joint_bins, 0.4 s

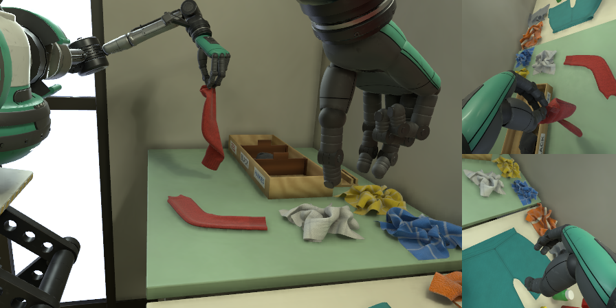R joints -4 103 23 101 112 -61 -12, 503 -380 278, -1 1 -100, 89 45 0, 49, tips 15 15 125, 23 79 126, 6 79 126, -10 40 66, -22 39 59. L joints 85 77 -52 92 113 -86 -39, 484 362 292, -1 -1 -100, -54 84 0, 0, tips 16 -43 122, 24 -55 124, 6 -53 123, -10 -43 56, -22 -42 51. Torso joints 219. Base. Camera 312 -685 377, 22 94 -26, 98 -21 4

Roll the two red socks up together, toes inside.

128 128 128 128 128 128 128 131 128 128 128 128 128 128 128 128 128 128 128 128 128 128 128 130 114 129 144 118 135 155 0 128 128 128 128 128 128 128 128 128 128 128 128 128 128 128 128 128 128 128
